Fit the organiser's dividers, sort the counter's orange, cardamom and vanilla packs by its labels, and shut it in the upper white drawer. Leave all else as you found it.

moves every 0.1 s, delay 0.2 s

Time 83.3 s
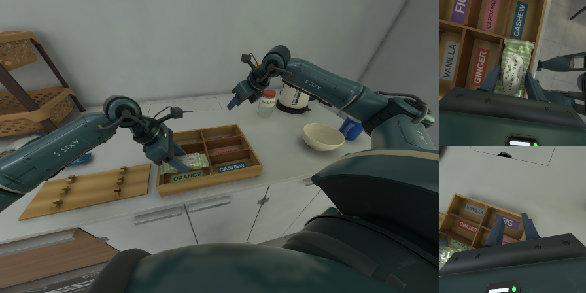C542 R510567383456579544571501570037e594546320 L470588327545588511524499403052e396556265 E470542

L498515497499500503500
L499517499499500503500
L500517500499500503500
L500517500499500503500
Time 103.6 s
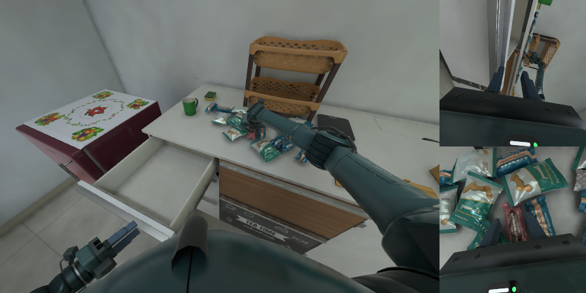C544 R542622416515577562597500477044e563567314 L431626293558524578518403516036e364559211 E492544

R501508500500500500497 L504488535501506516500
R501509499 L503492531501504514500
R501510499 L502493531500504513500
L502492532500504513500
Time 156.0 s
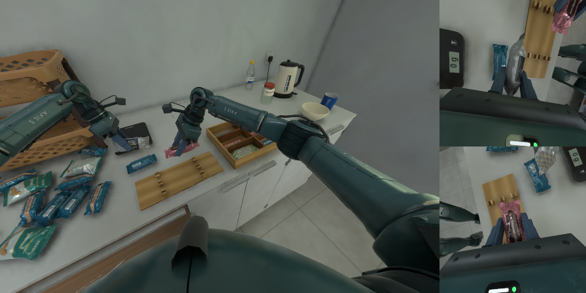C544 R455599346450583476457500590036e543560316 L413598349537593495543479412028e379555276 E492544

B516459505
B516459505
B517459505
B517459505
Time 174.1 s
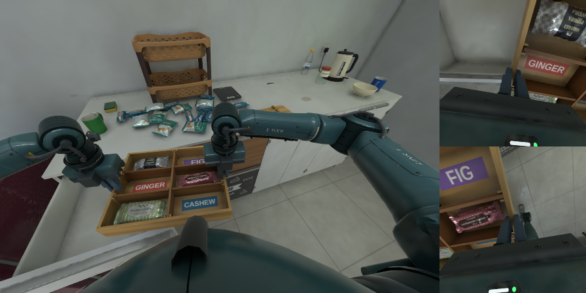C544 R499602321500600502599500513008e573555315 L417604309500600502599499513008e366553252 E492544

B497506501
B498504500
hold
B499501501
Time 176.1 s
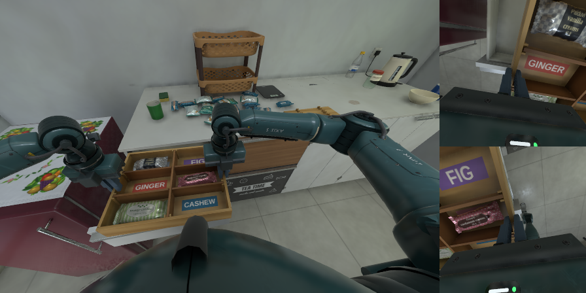C544 R499603321500600502599500514008e574555315 L417604309500600502599499513008e366553252 E492544

B495520512
B497515509
B498510506
hold
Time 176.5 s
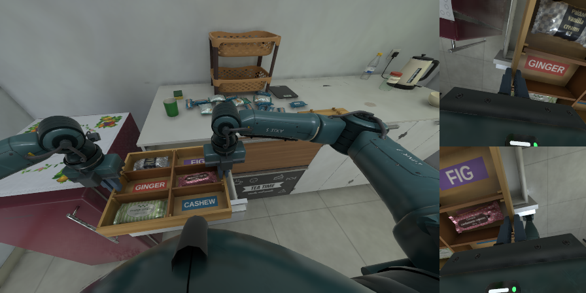C544 R499602321500600502599500514008e573555315 L417604309501600502599499513008e366553252 E492544

hold
hold
R501501507 L501501507500500500500
R501504516 L501504516
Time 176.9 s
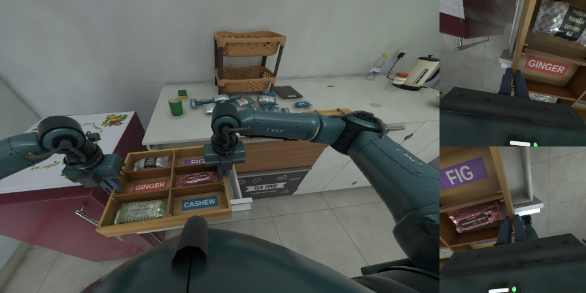C544 R499602321500600502599500514008e574555315 L417604309500600502599499513008e366553252 E492544

R501508525 L501507526
R502510530 L502509531
R503511533 L503510534
R502511534 L502510535
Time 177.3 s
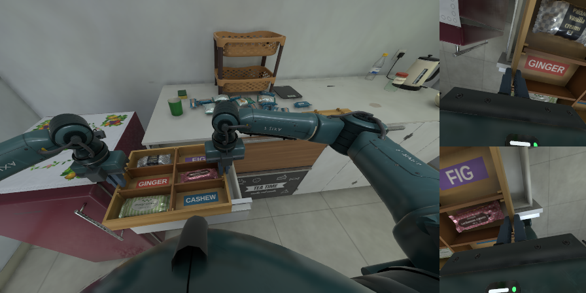C544 R500605327500600502599500514008e574555315 L418606315500600501599499513008e368555257 E492544

R502511535501501500500 L502510536501500500500
R502511535 L502510537
R503511535 L503510536
R503512533 L503511535500500500500
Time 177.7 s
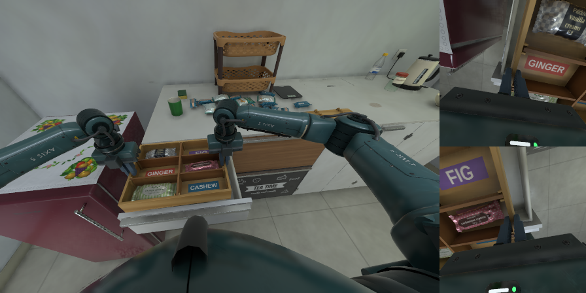C544 R501610341500600501599500513008e571557315 L419611329500600501599500513008e374558267 E492544

R502516527 L502515529
R501521521 L501520522501500500500
R500528511501500500500 L500527511
R500532504 L500532504
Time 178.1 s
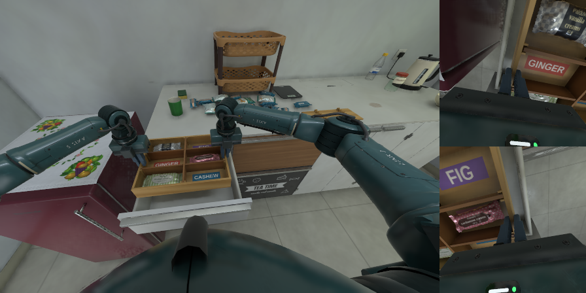C544 R502617356500600501599500512008e565559316 L420618345500600501599500512008e384562278 E492544

R500535499 L500535500
R500536499 L500535500
R499536499 L500535500
R499536499 L500535500
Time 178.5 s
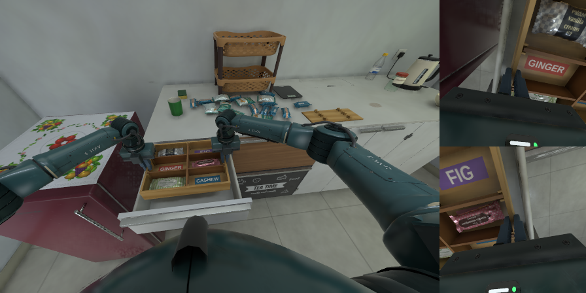C544 R502632358500600502599500512008e563566315 L420633347500600502599499512008e388568279 E492544

R500536499 L500535499
R500535499 L500535499
R500532499 L500532500
R499528499 L500528500
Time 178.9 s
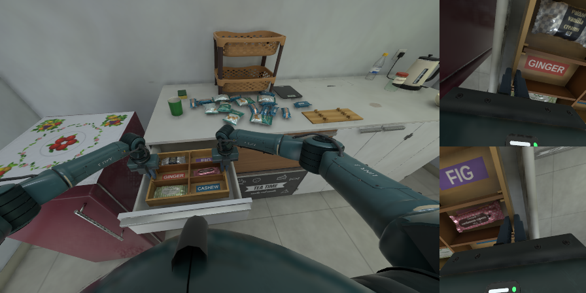C544 R502648358500600502599500512008e558573312 L420649347500600501599500512008e392574279 E492544

R500522499 L500521500
R500515499 L500515500
R500510500 L500509500
R500507500 L500506500
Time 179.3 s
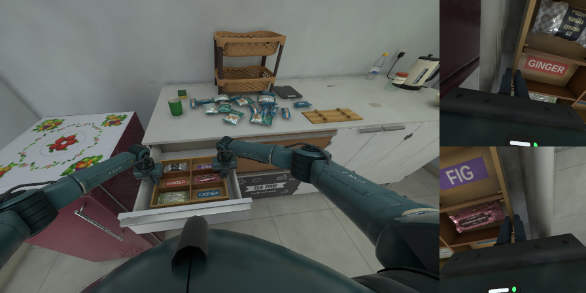C544 R502659358500600502599500512008e554577310 L420660347500600501599499511008e395578279 E492544

L500502501
R500501499 L501500500
hold
hold
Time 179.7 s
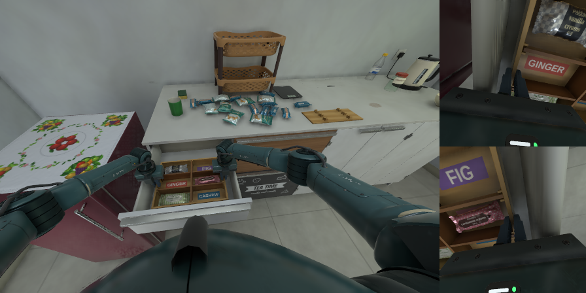C544 R502662359500600502599500512008e552578310 L420663347500600502599500512008e397579280 E492544

R500502499500500500510 L501502500500499500510
hold
hold
L499500500500500500500
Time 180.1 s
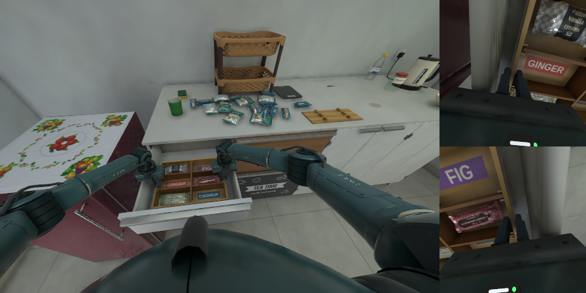C544 R502662358500600502599500512018e552578310 L420664347500600502599499512017e397579280 E492544

R500497500 L499497500
R501491500 L499491500
R501482501 L500482500
R501473501 L501473499
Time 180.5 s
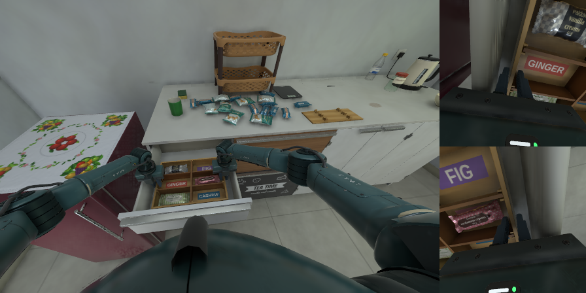C544 R502662358500600502599500512018e552578310 L420663347500600502599499512018e397579280 E492544

R500464500 L500464499
R500455500 L500455500
R500451500 L500450500
R500450500 L500450500
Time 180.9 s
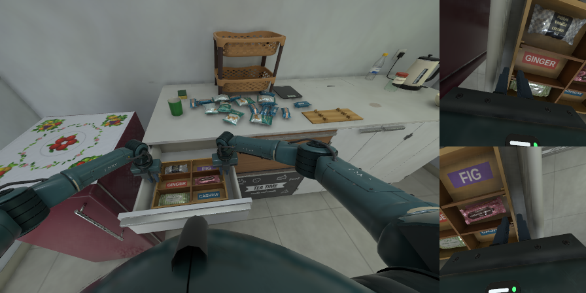C544 R502649358500600502599500512018e558574312 L420650347500600502599500512018e392575279 E492544

R500456500 L500456499
R500464500 L500464499
R500476500 L500476500
R500489500
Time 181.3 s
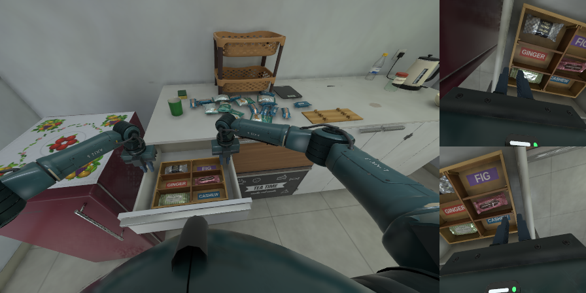C544 R502629358500600502599500512018e563565315 L420630347500600502599500512018e387567279 E492544

L500499500
hold
L500500500
hold
hold
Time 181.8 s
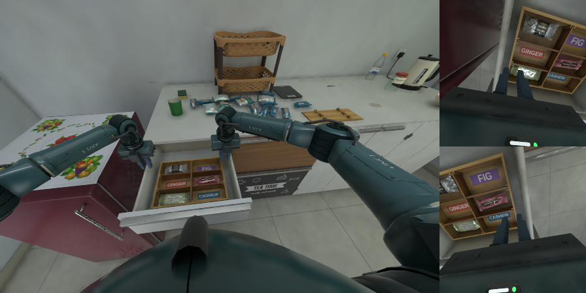C544 R502625358500600502599500512018e564562316 L420626347500600502599500512018e386565279 E492544

L499500500
R499500500
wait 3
R499500487502498501497 L501498498502501500503
R498500473504497501494 L501495496504502500507
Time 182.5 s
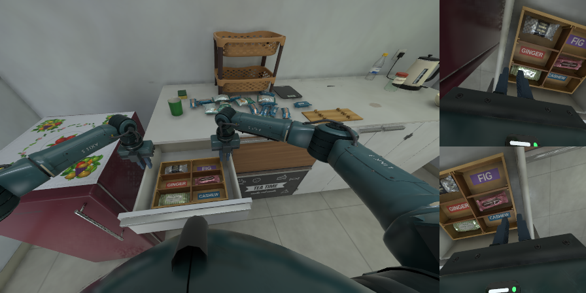C544 R502625358500600502599500512018e564562316 L420626347500600502599500512018e386565279 E492544

R498500458507496501500 L501492495505503500500
R497500450508495502500 L502491494506504500506
R497500445509495503500 L502491492508504500500
R497500443509495502496 L502489491510505500508
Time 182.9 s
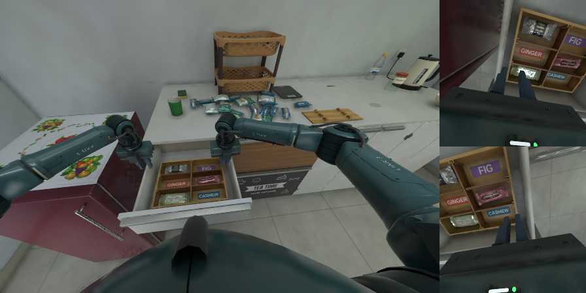C544 R501625348498600508599500516012e570563314 L420624346500600507600499510025e383564276 E492544

R496499442509494502500 L502487490510505500500
R496499442509494502495 L503487490510505500507
R496499442509494502500e496511497 L503487490511506500500
R495500445509494502500e489513499 L503486490511506500506
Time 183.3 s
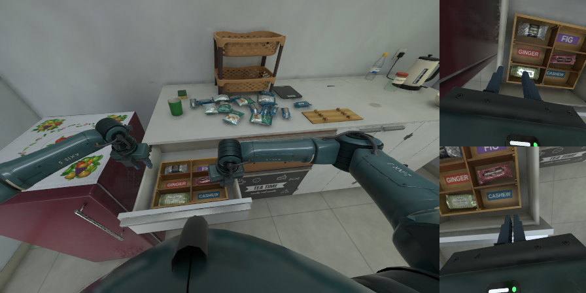C544 R499625322493597523597501525001e578567310 L421619342501598521600498502043e376562267 E492544

R495507454509495503500e487516497 L502487490510505500500
R496516466508495503500 L502488490509505500505
R497526481506496502500 L503489492508504500500
R496532492505497501500 L502491493507504500503
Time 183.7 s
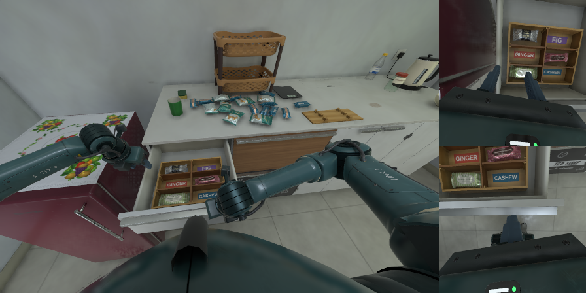C544 R497627300487593535595501532000e573574309 L422613337504593536600499493056e370560259 E492544

R497530497504497501500 L502493494506503500500
R497523498503497501500 L501494495505503500500
R499512499502499501500 L501496498
hold
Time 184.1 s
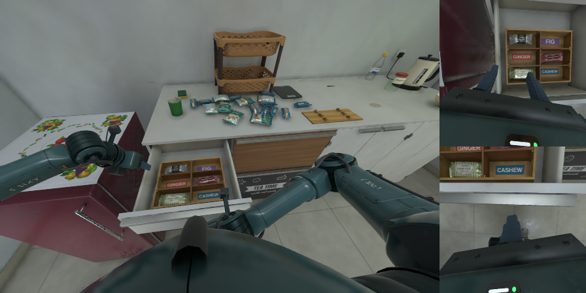C544 R496638297484590541593500536000e572580306 L423610335506589544599499488060e368559255 E492544

hold
L500500500
hold
hold
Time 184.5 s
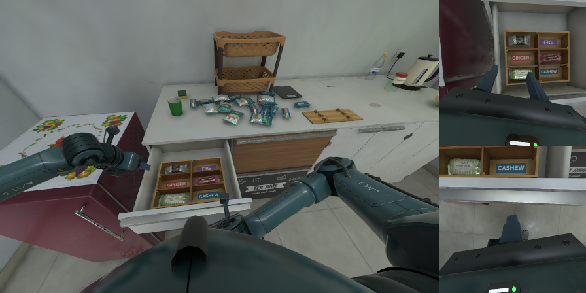C544 R496641296483589542593500537000e572581305 L423609334506588546599500487060e368559254 E492544

R499500506
R498500512
R498500518501500501500
R497500523502500501500e503490506
R496501533502500501500
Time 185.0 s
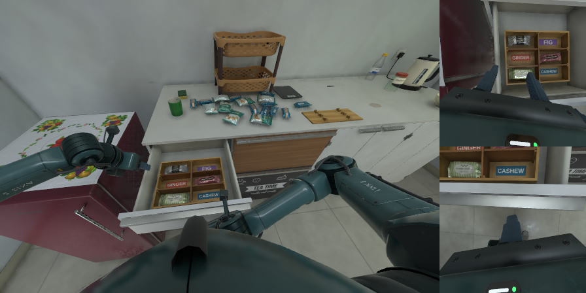C544 R495641301483589543593500537000e573580306 L423609334506588546599500487060e368559254 E492544

R494501546503500501500
R493501554504500501500
R493501555504500501500e499487507
R493501553504500501500e497488507
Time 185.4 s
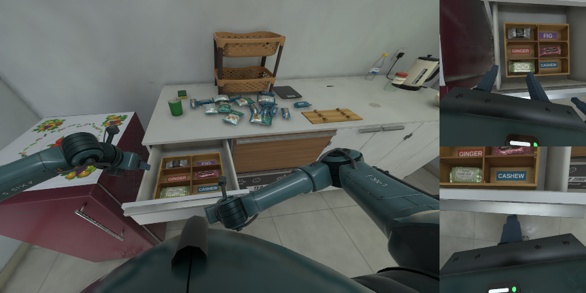C544 R493641317481587545593500538000e574575308 L423609334506588546599500487060e368559254 E492544

R493500553503500502500e495490506
R493500552503500502500e493491506
R493500553504500501500
R493500552504500501500
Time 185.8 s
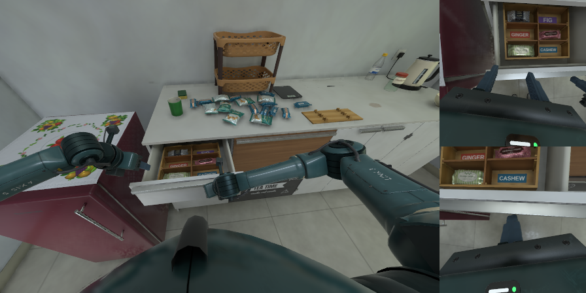C544 R491641336480585548593501538000e573571310 L423609334506588546599500487060e367559254 E492544

R493500552504500501500
R493500551504500502500
R493499551e481495506
R493499551503500501500e478495506
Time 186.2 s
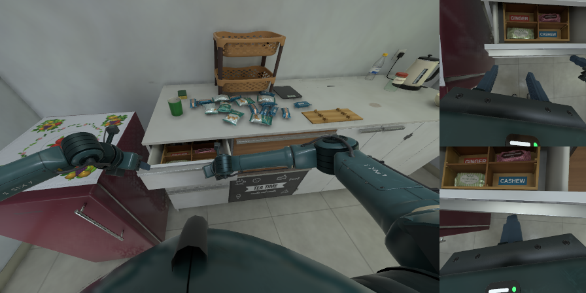C544 R488641358478582552593500538000e568569313 L423609334506588546599500487060e367559254 E492544

R493499550504501501500e475497504 Le499496500
R494500543504501501500
R495500535
R497500526
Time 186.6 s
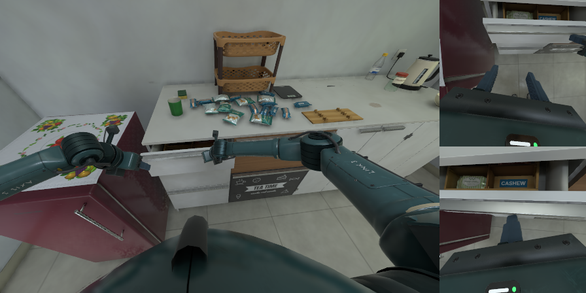C544 R485641381477579556593500537000e557568315 L423609334506588546599500487060e367558254 E492544

R498500520
R498500517
R498500516
R499500514
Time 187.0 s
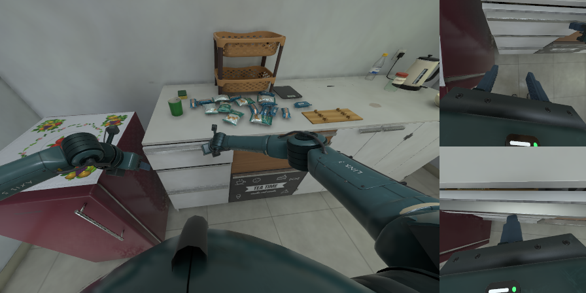C544 R484641389477579557593500537000e551568315 L423609334506588546599500487060e367558254 E492544

R499500510
R499500505
hold
R500500501501500501500
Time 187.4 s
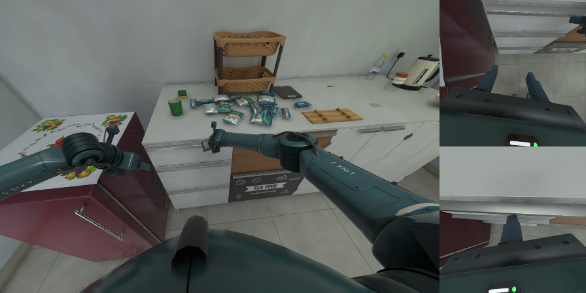C544 R483641394477579557593500537000e545568314 L423609334506588546599500487060e367558254 E492544

hold
hold
R503498493
R506495485
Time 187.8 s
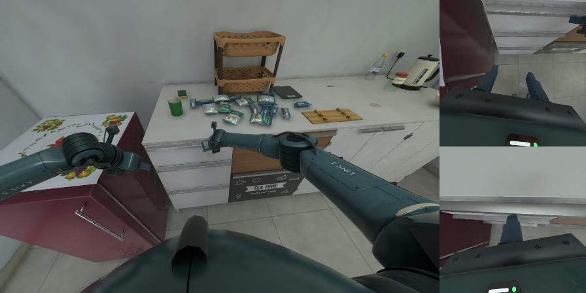C544 R483641394477579557593500537000e545569314 L423609334506588546599500487060e367558254 E492544

R511491476
R515488470500499500514
R524485468e546486500
R533483470499499500525
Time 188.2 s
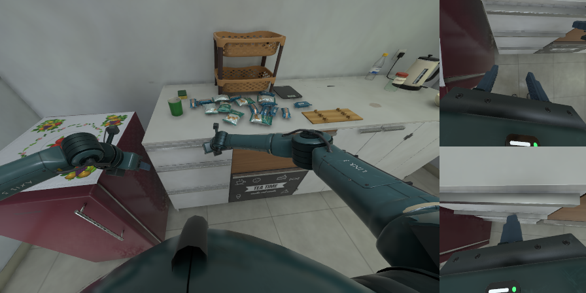C544 R486638387477578558593500537000e554567315 L423609334506588546599500487060e367558254 E492544

R539481471499498500500
R541481471499498500521
R541481472500498499500
R540481472500498500517
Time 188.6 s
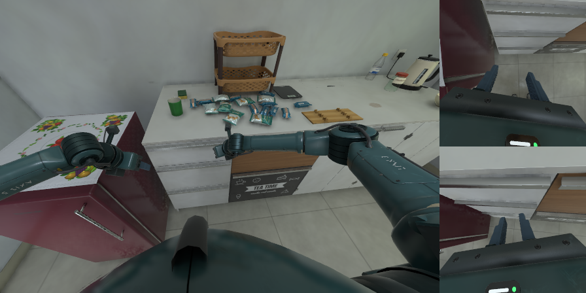C544 R502629372475578557592500540036e579560312 L423609334506588546599500487060e367558254 E492544

R540482473499498500500e543483479
R538482474499498500510
R531486478
R523489483
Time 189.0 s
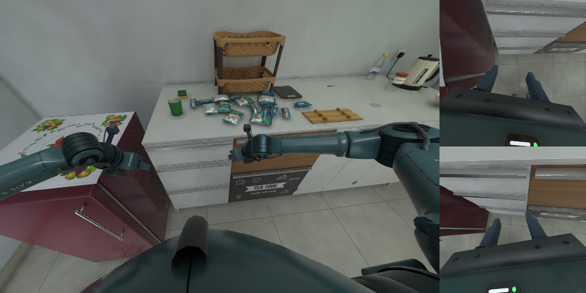C544 R517622362474579556591500542057e594555305 L423609334506588546599500487060e367558254 E492544

R512494491500499500500
hold
hold
hold
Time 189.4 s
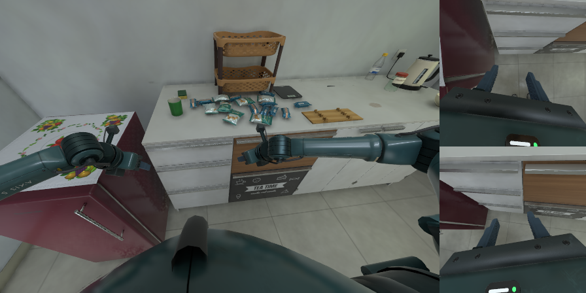C544 R525618356473578556590500543060e605551298 L423609334506588546599500487060e367558254 E492544

hold
R501500500
hold
hold
hold
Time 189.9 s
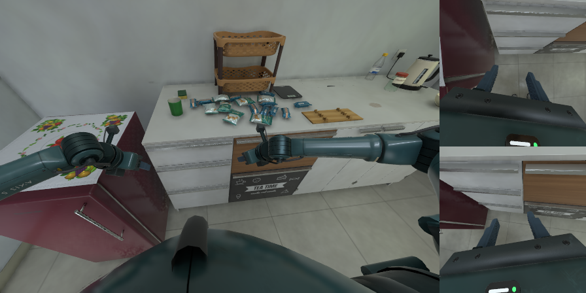C544 R525618356473578556590500543060e605551298 L423609334506588546599500487060e367558254 E492544

hold
hold
hold
hold
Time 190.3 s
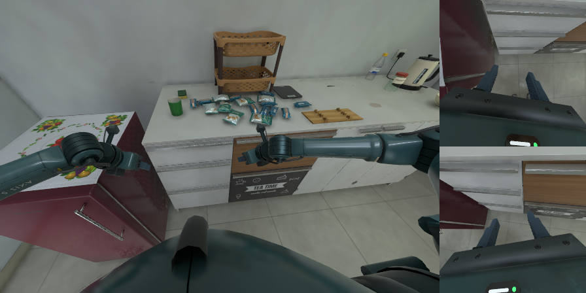C544 R525618356473578556590500543060e605551297 L423609334506588546599500487060e367558254 E492544

hold
hold
hold
hold
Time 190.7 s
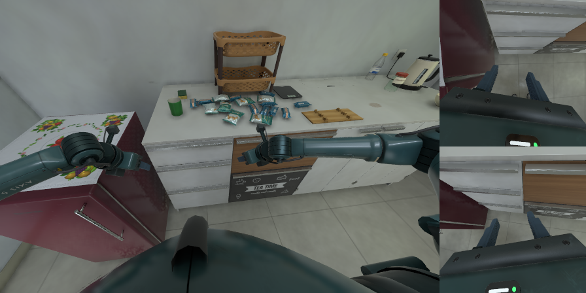C544 R525618356473578556590500543060e605551297 L423609334506588546599500487060e367558254 E492544

done
